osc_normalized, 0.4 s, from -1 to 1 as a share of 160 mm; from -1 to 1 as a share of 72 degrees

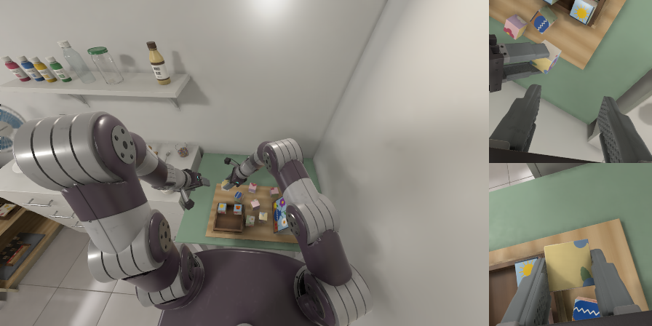R 487 136 159, 0 59 -80, 100 -5 -3, 41. L 383 225 292, 46 -19 -87, -19 93 -30, 58. Base. Camera 20 8 871, 65 5 -76, 8 -100 0

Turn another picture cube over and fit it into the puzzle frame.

[-0.007, -0.041, 0.036, 0.179, 0.061, 0.134, 0.26, 0.137, -0.163, -0.177, -0.195, 0.011, 0.107, -0.24, 0.000, 0.000, 0.000]
